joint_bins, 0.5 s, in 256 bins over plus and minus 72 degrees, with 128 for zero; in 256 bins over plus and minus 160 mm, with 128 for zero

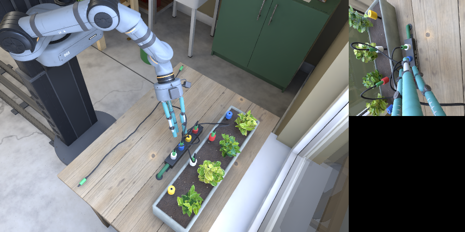R joints 63 -103 66 78 -79 48 143, 637 53 105, 56 -31 -76, -76 -55 -34, 32. Torso joints 838. Base. Camera 907 -414 973, -31 48 -82, 80 60 5

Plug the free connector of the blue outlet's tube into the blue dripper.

116 141 100 144 195 116 99 65 128 128 128 128
